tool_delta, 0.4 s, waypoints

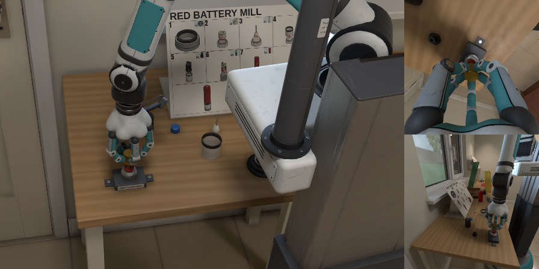R -93 1051 1052, 0 100 0, -23 0 -97, 23, tips 0 -20 146, 18 -6 147, 11 15 146, -11 15 146, -19 -6 146. Base. Camera 1149, 6 68 73, 100 -8 0

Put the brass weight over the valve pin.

R500501510500500500485t500508495i487505492m492490494r507488492l513503494 B500500500
